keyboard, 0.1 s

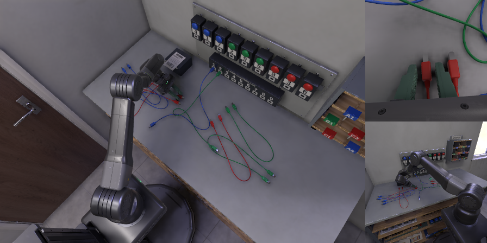R -155 1125 704, 62 71 -34, -47 0 -88, 26. Base. Camera 1145, -11 90 43, 99 12 0

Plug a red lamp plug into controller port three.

> f1
